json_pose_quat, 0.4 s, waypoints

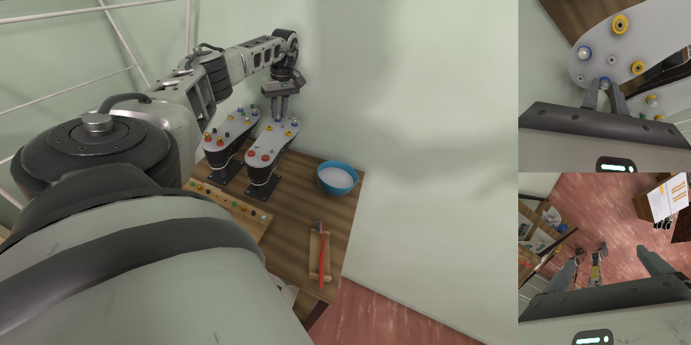R 379 -270 263, 0 0 -100, 0 -100 0, 110. L 483 582 178, 0 0 -100, -97 24 0, 20. Base. Head 58 44. Camera 84 69 531, 38 61 -69, 85 -53 0
{"right": {"position": [0.379, -0.270, 0.263], "rotation": [0.000, -1.000, 0.000, 0.000], "gripper": 0.110}, "left": {"position": [0.483, 0.582, 0.178], "rotation": [0.000, 0.617, -0.787, 0.000], "gripper": 0.020}, "base": [0.000, 0.000, 0.000], "head": [1.010, 0.768]}

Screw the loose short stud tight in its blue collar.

{"left": {"position": [0.482, 0.582, 0.178], "rotation": [0.000, 0.845, -0.535, 0.000]}}
